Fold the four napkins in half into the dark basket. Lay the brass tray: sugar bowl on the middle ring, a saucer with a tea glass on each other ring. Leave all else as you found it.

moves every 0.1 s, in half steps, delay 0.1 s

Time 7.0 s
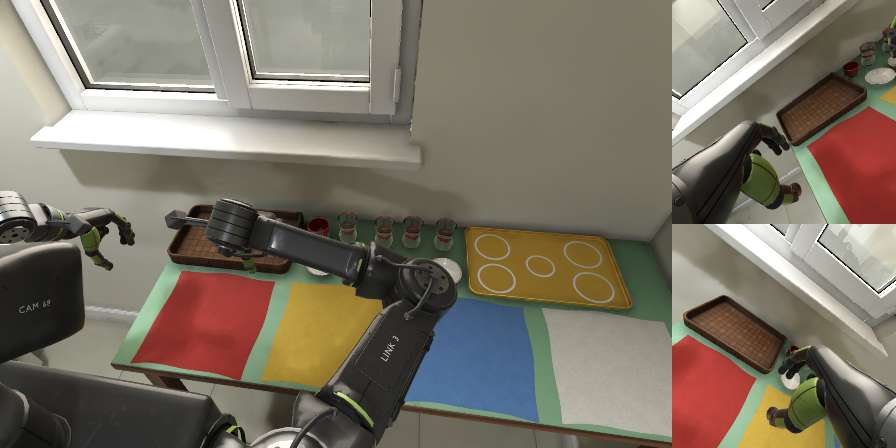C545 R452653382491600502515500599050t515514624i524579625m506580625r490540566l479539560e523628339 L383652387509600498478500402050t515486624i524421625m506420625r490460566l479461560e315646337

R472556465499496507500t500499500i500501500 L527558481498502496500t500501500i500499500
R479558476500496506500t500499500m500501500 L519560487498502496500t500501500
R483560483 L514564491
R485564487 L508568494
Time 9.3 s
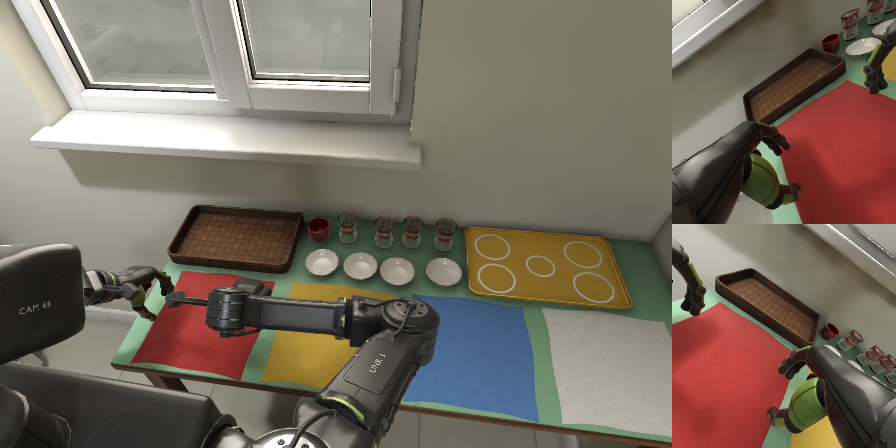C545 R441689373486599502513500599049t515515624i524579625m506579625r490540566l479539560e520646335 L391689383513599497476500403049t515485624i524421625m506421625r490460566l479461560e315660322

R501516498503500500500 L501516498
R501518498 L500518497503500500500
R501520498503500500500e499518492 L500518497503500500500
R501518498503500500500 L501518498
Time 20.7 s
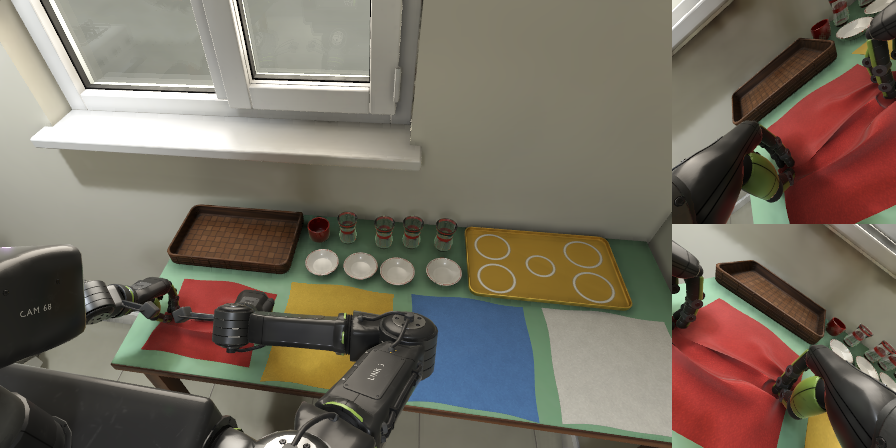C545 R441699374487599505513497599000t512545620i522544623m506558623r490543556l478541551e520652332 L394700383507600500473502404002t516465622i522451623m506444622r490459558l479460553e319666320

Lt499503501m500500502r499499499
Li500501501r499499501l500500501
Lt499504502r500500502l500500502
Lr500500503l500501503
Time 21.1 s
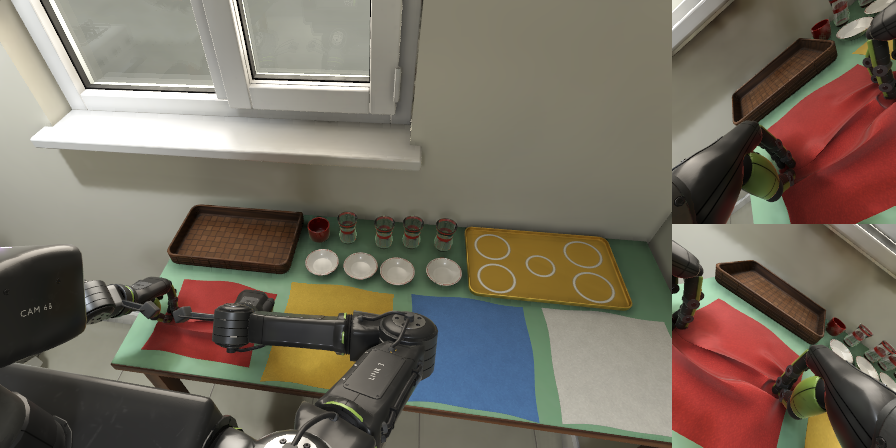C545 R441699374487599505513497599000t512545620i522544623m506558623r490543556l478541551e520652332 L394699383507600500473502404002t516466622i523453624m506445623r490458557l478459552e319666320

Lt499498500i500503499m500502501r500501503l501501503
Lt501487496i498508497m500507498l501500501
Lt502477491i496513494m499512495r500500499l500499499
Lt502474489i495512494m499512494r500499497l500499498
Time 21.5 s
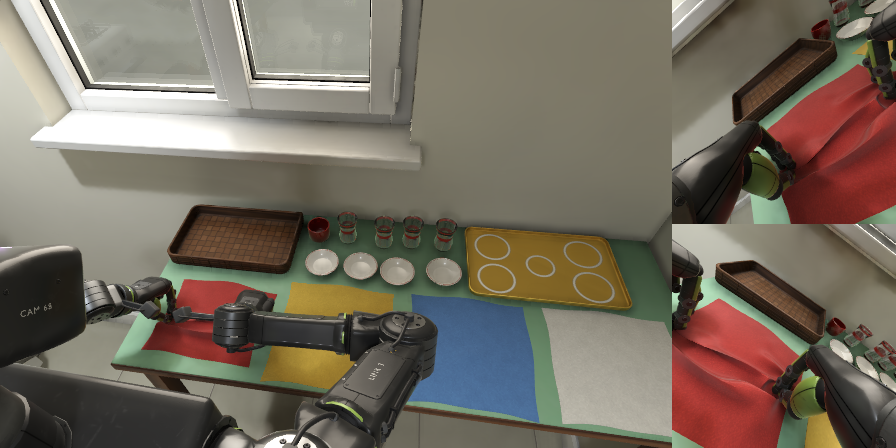C545 R441699374487599505513497599000t512545620i522544623m506558623r490543556l478541551e520652332 L394699383507600500473502404000t516464623i523455624m506448623r490459561l479460555e319666321

Lm500511495l500499498
Lt504478490r500499498l500499498
Lr500499498l500499498
Lt503477490m498507497
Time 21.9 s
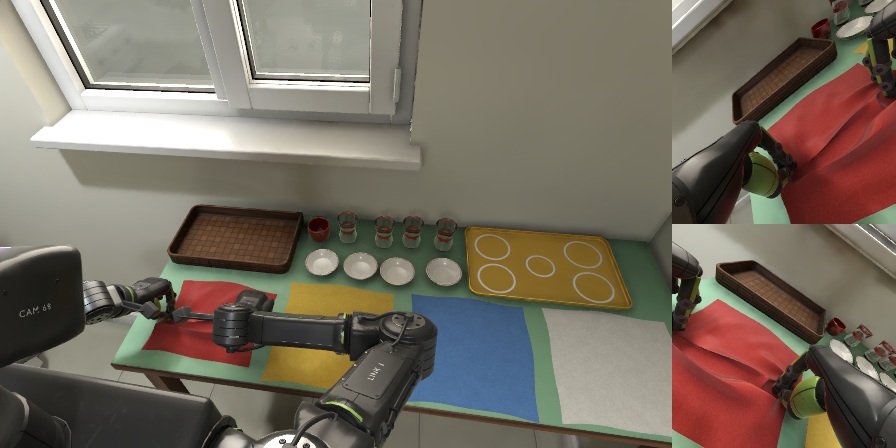C545 R441699374487599505513497599000t512545620i522544623m506558623r490543556l478541551e520652332 L394700383507600500473502404000t515460622i524456623m507454621r490458557l478458552e319666320

hold
Lr500499499
Li494511495m499508497
L500504497m499508496
R500494500 L501500498
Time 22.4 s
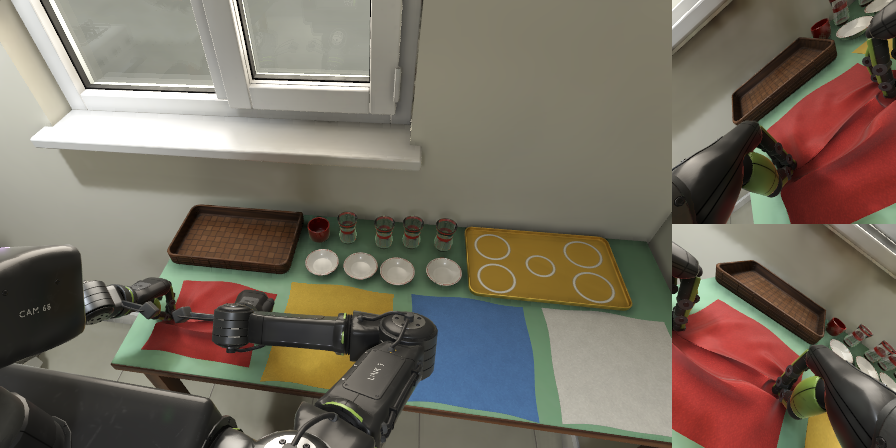C545 R441699374487599505513497599000t512545620i522544623m506558623r490543556l478541551e520652332 L394700383507600500473502404000t515459622i524456624m506455621r490457556l478458551e319666320

R500488500 L501492498
R501484498t506517492 L501484498t504478490
R501482498 L498478499
R501480498 L501476498
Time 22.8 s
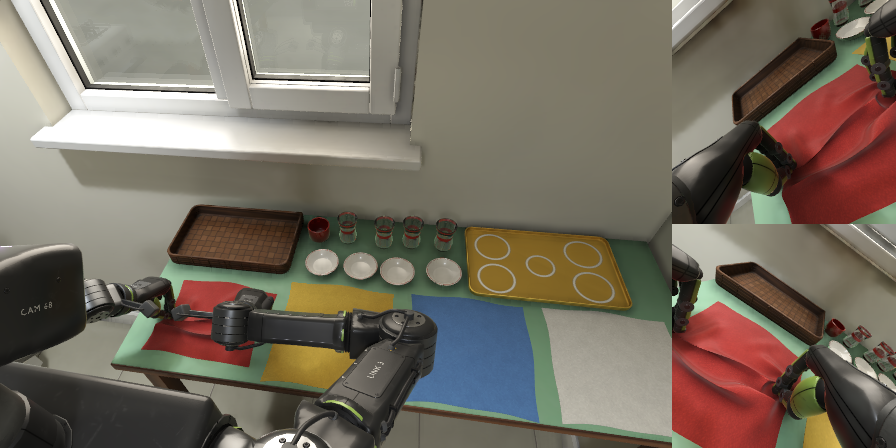C545 R441697374487599505513497599000t512545620i522544623m506558623r490543556l478541551e520651333 L394698383507600499473501404000t515458622i524456624m505456622r490457556l478458551e319665321

R500478497 L503476497
R501480498 L503476497
R501484498 L501478498i495508495
R501486498 L501482498
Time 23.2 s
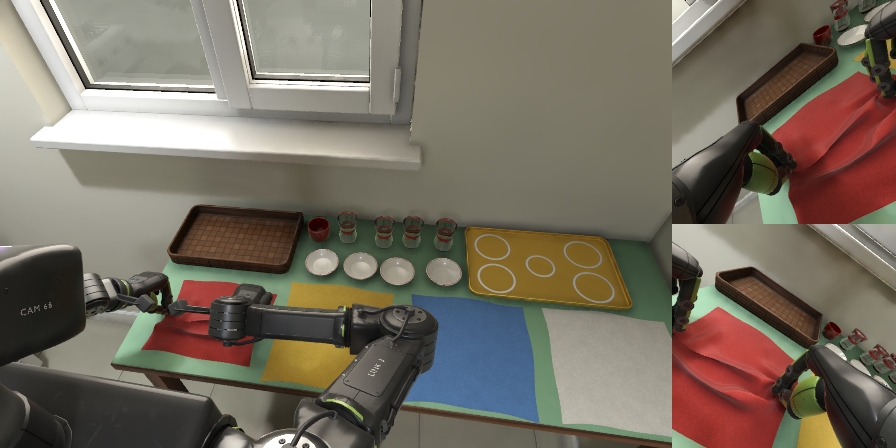C545 R441693374487599505513497599000t512546620i522544623m506558623r490543556l478541551e520649334 L394694383507600499473501404000t515457622i524455624m505456622r490457556l478458551e319664323

R501488498 L501488498t503481491m500507496r500500499l500500499
Lt502490495i503509496m500502499r499499498l500499498
Lt501498498i506504498m500498501
Lt500506501i505500501m500495503
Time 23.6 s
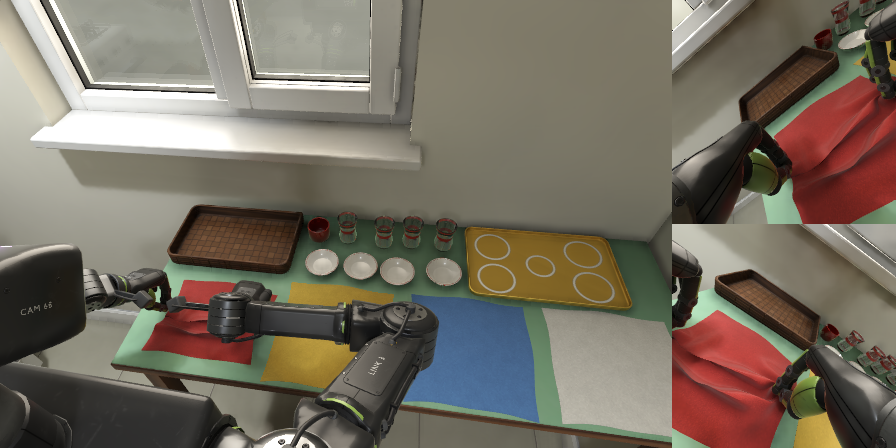C545 R441691374487599505513497599000t512546620i522544623m506558623r490543556l478541551e520648334 L394691383507600499473501404000t514458622i518450625m505455622r490456555l478458550e319664324

Li502499501r500501502l501501502
Lr500502503l501502503
Lt500498500i500502499m500501500r500502504l501502504
Lt502485495i498507497m499507496r500501503
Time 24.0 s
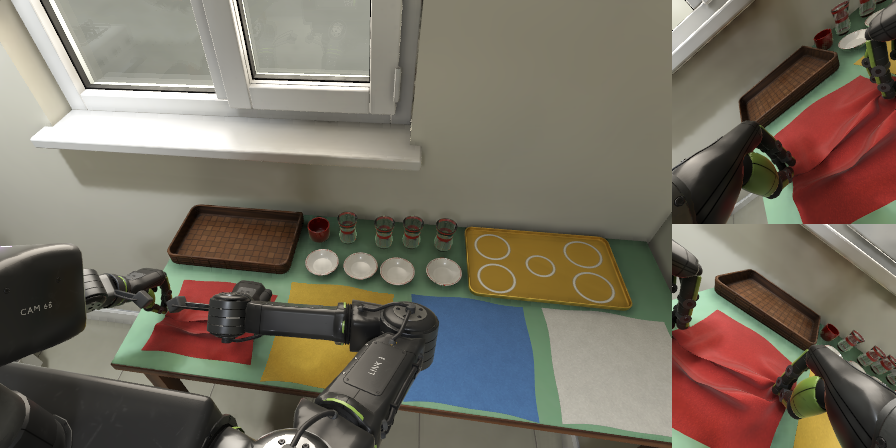C545 R441691374487599505513497599000t512546620i522544623m506558623r490543556l478541551e520648334 L394691383507600499473501404000t515463623i523451625m505450625r490457556l478458551e319664324

R500500497 Lt503475488i497511494m499512492r500500501l501500501
Lt503478489i497508495m500510493r500499498l500499498
Lt502488495i499503498m500504498
Lt501498499i499498500m498500500r500499498
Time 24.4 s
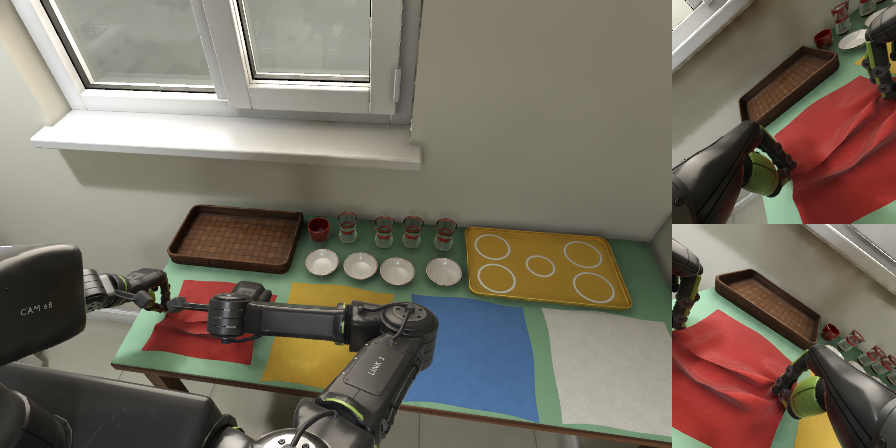C545 R441691374487599505513497599000t512546620i522544623m506558623r490543556l478541551e520648334 L394691383507600499473501404000t515458621i524455624m507454623r490458558l478459553e319664324

Lt500504501i501498501m499498502r500499498l500500499
Lt500508501i502493502m500493502r500501500l500501500
L503500497t500516502i503484502m500482503r500500503l500500503
L503502497t500520502i501477501m501479501r500502508l502503506
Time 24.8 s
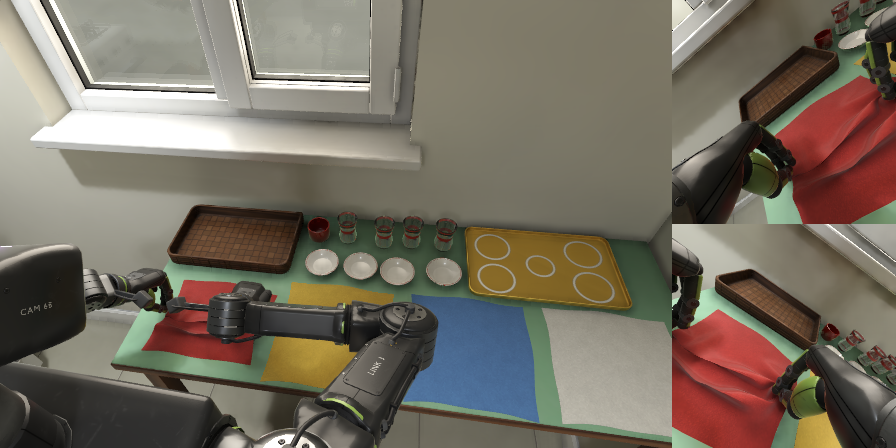C545 R441691374487599505513497599000t512546620i522544623m506558623r490543556l478541551e520648334 L394691383507600499473501404000t515461622i524449626m505451625r490457556l478459551e319664324

L503502497t500516502i500483501m501483500r500502506l501502507
L503502497i499488499m501488499r500501503
L504504498i499495499r500500502
L504506498m500497500r500500502l501500502
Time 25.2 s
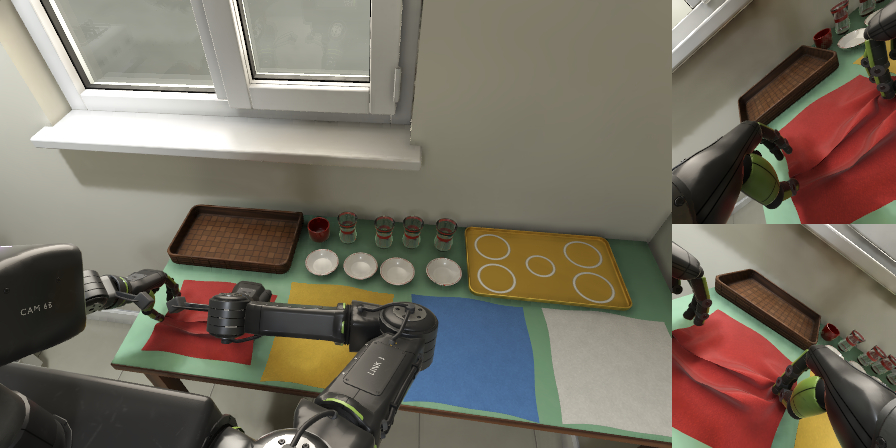C545 R441691374487599505513497599000t512546620i522544623m506558623r490543556l478541551e520648334 L394692383507600499473501404038t515481624i525428627m506429626r490459563l478461558e319664323

L503504497i499499499r500500502
L503504497t500499500r500500502
Li499501500
L501502498
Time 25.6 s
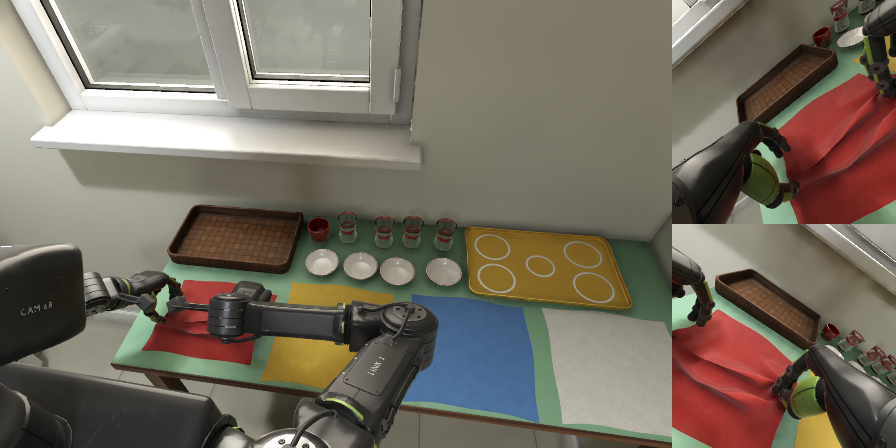C545 R441691374487599505513497599000t512546620i522544623m506558623r490543556l478541551e520648334 L395694383507600499473501404041t515482624i524425625m506425626r490459565l479461560e319665323

L501502498i500501500
hold
hold
hold
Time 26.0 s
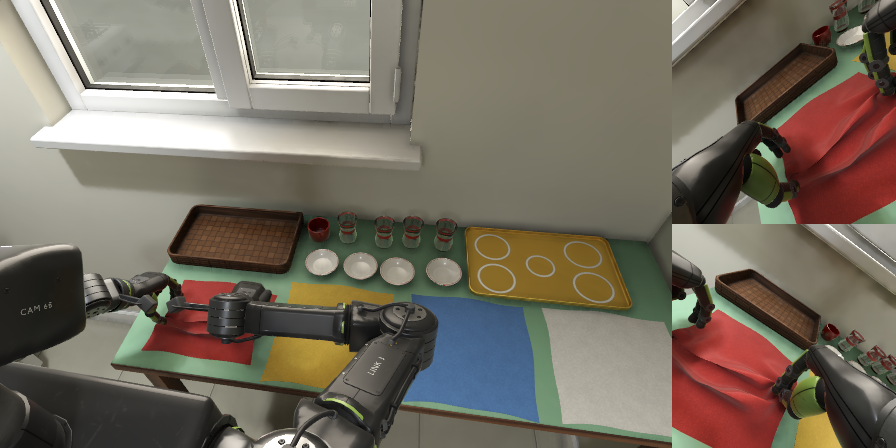C545 R441691374487599505513497599000t512546620i522544623m506558623r490543556l478541551e520648334 L395695383507600499473501404040t515481624i524426625m506425626r490459566l479461560e319665323

L501504498
L501512498
L503516497
L503518497
L501516498
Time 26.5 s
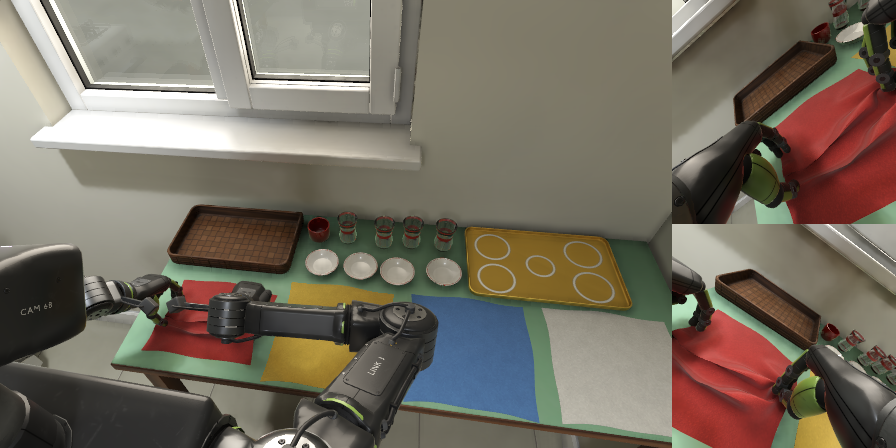C545 R441691374487599505513497599000t512546620i522544623m506558623r490543556l478541551e520648334 L395697383507600499473501404040t515481624i524426625m506425626r490459566l479461560e320666322

L501514498
hold
Lt500499500
Lm501500500
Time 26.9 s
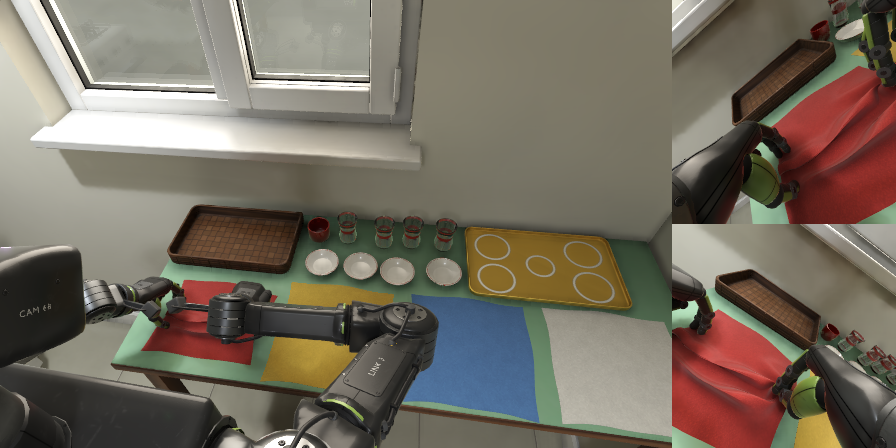C545 R441691374487599505513497599000t512546620i522544623m506558623r490543556l478541551e520648334 L395699383507600500473502404040t515481624i524426625m506426625r490459566l479461560e320666321

Lt500498500
R501498498 Lt500495500i500505500m501504500
hold
Li500505500m500504500
Lt500500501i500505500m499505500
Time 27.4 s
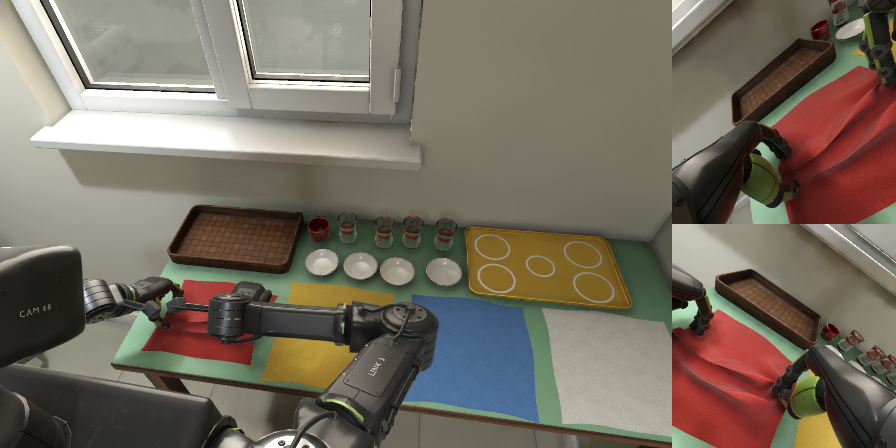C545 R441691374487599505513497599000t512546620i522544623m506558623r490543556l478541551e520648334 L395699383507600500473502404037t515481624i524430625m507428625r490459566l479461560e320666321

Lt500501500i500505500
Li500505500m500505500
L500510497i500505500m500505500
Lt500499500i500505500
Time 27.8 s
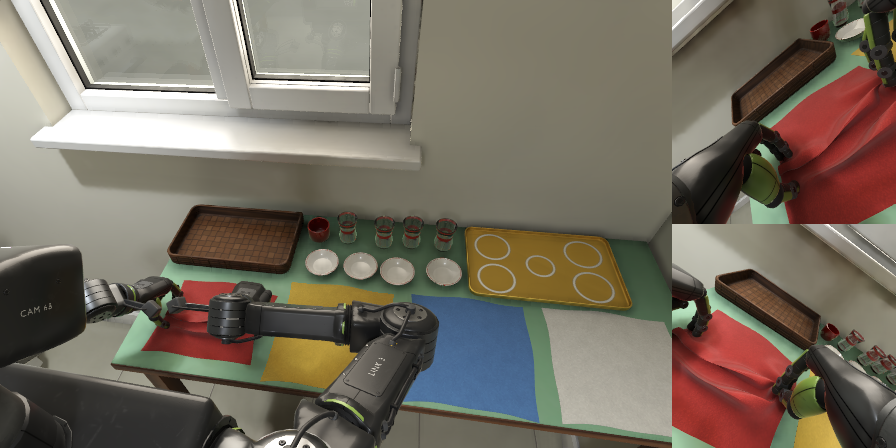C545 R441691374487599505513497599000t512546620i522544623m506558623r490543556l478541551e520648334 L395699383507600500473502404033t515482624i524436626m506432625r490459566l479461560e320666321

Li500506500m500505500
Li500506500m500499500
Li500506500m500499500
Li500506500
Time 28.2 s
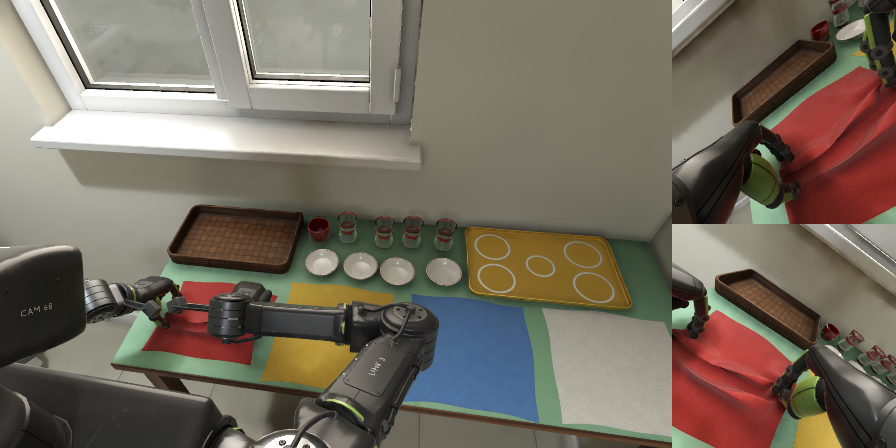C545 R441691374487599505513497599000t512546620i522544623m506558623r490543556l478541551e520648334 L395699383507600500473502404030t515483624i524443626m506432625r490459566l479461560e320667321

Li500507499
Li499508499
Li499507498
Lt501486498i498506498m500505499r500500499l500500499
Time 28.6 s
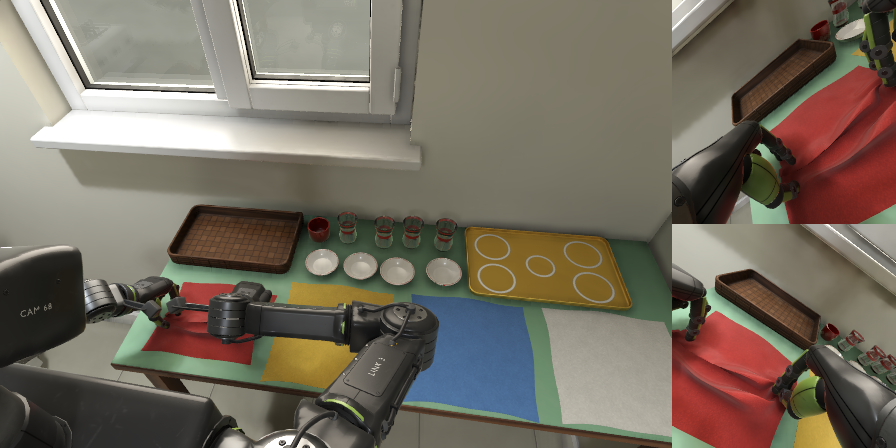C545 R441691374487599505513497599000t512546620i522544623m506558623r490543556l478541551e520648334 L395699383507600500473502404027t515482624i524449626m506431625r490459566l479461560e320666321

Lt502474494i497509495m499511496r500500497l500500497
Lt503465490i496512494m499516494l501500497
Lr500500497
Lt503480493i497509497m500508498r500500497l501499497
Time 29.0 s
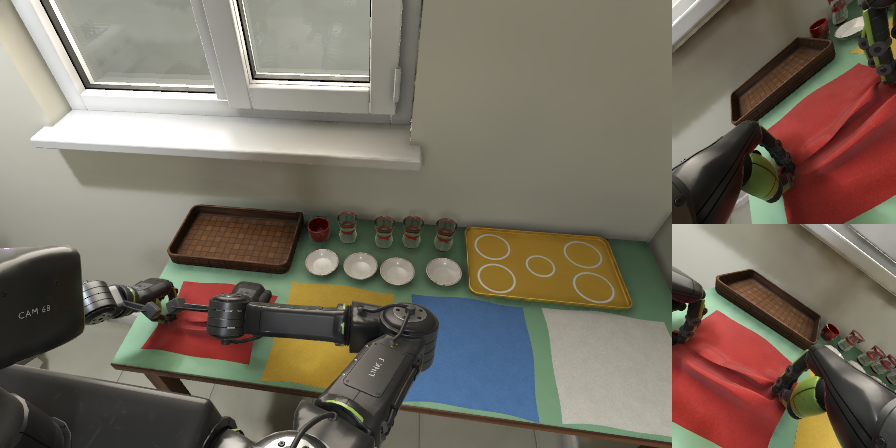C545 R441691374487599505513497599000t512546620i522544623m506558623r490543556l478541551e520648334 L395700382507600499473501404000t515464621i522457622m505443621r490459563l479461557e320667321

Lt504481493i497511495m500506499
Lt504480492m500506499r500500497l500500498
Lt504479491m500506498r500499497l500500498
Lt505478491m500506498l500500498
